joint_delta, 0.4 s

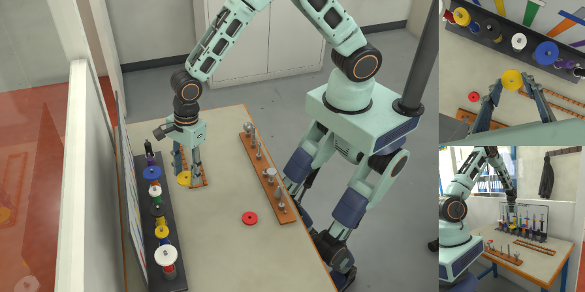R joints 19 35 8 102 -2 36 -28, 552 -103 126, 13 3 -99, 29 -96 1, 52. Torso joints 335. Base. Camera 891 630 946, -39 -63 -67, -83 56 -4

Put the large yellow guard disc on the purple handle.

R593546513354504610383497 B500500500
